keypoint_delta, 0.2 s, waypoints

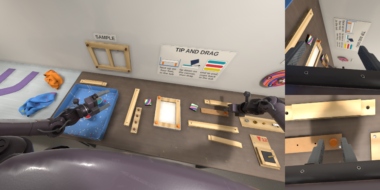R 596 704 357, 7 93 37, 98 0 -18, 34. L -207 563 364, 69 26 67, 19 -97 18, 110. Base. Camera 766, 0 82 57, 100 0 0

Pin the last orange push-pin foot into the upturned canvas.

R501507500 L500500500 B500500500
